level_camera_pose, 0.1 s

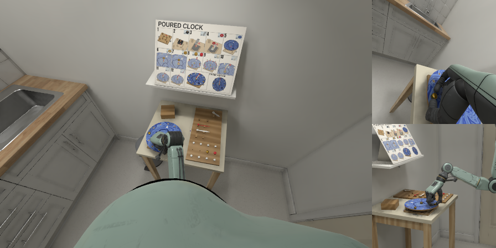R -156 782 405, 0 100 0, -73 0 68, 11, tips 22 35 129, 24 76 130, 8 53 78, -13 50 70. Base. Head -17 53. Camera 822, 0 80 61, 100 0 0
R461696351500600500427500568011t500500500i500500500m500500500r500500500 B500500500 E500500

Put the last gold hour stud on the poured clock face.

R462693351500600500427500568010m500500502r500500501
